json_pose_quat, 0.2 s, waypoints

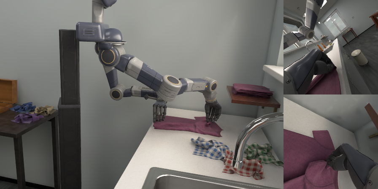R 643 -165 958, -11 -9 -99, 79 60 -14, 0, tips 15 43 124, 22 51 126, 7 50 126, -13 47 122, -28 49 109. L 343 -112 947, -25 -53 -81, 36 73 -58, 0, tips 15 -51 123, 16 -64 126, 4 -43 123, -13 -47 122, -28 -48 109. Base. Camera -73 -1368 1442, 25 93 -25, 97 -24 5
{"right": {"position": [0.643, -0.165, 0.958], "rotation": [0.029, -0.445, -0.893, 0.063], "gripper": 0.000, "thumb": [0.015, 0.043, 0.124], "index": [0.022, 0.051, 0.126], "middle": [0.007, 0.050, 0.126], "ring": [-0.013, 0.047, 0.122], "little": [-0.028, 0.049, 0.109]}, "left": {"position": [0.343, -0.112, 0.947], "rotation": [0.066, -0.213, -0.927, 0.300], "gripper": 0.000, "thumb": [0.015, -0.051, 0.123], "index": [0.016, -0.064, 0.126], "middle": [0.004, -0.043, 0.123], "ring": [-0.013, -0.047, 0.122], "little": [-0.028, -0.048, 0.109]}, "base": [0.000, 0.000, 0.000]}

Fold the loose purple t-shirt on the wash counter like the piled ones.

{"right": {"position": [0.642, -0.165, 0.955], "thumb": [0.021, 0.082, 0.101], "index": [0.018, 0.027, 0.114], "middle": [0.005, 0.037, 0.120], "little": [-0.027, 0.048, 0.109]}, "left": {"position": [0.345, -0.108, 0.946], "rotation": [0.068, -0.213, -0.926, 0.303], "thumb": [0.020, -0.085, 0.102], "index": [0.020, -0.038, 0.116], "middle": [0.005, -0.036, 0.119]}}
